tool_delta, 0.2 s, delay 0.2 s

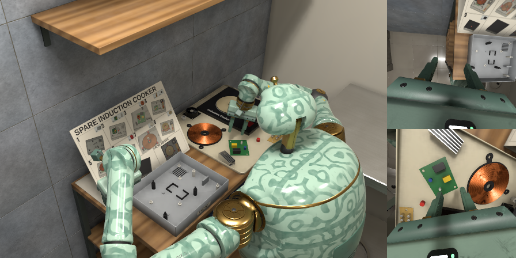R 185 1006 1295, -17 99 -1, -97 -17 15, 40. L -205 866 806, -19 93 33, 77 -7 63, 62. Base. Camera 1079, 1 61 79, 100 -1 0

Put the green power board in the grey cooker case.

R520499518519498483500 L465475548514501485500 B500500500
